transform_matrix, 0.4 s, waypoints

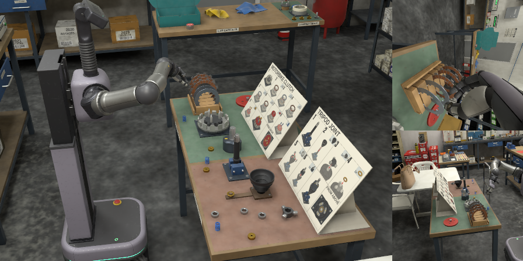R 475 79 191, 64 2 -76, -4 100 0, 16, tips 13 24 104, 20 53 106, 5 53 105, -9 33 56. Base. Camera 283 -1896 1123, 10 85 -52, 99 -13 -2
matrix: -0.764 -0.035 0.644 0.475 -0.026 0.999 0.023 0.079 -0.644 0.001 -0.765 0.191; gripper: 0.016; thumb: 0.013 0.024 0.104; index: 0.020 0.053 0.106; middle: 0.005 0.053 0.105; ring: -0.009 0.033 0.056
base: 0.000 0.000 0.000

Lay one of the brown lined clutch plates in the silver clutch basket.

matrix: -0.736 -0.034 0.676 0.486 -0.023 0.999 0.025 0.139 -0.676 0.002 -0.737 0.178; gripper: 0.002; thumb: 0.013 0.036 0.101; index: 0.019 0.046 0.104; middle: 0.005 0.047 0.103; ring: -0.009 0.034 0.053
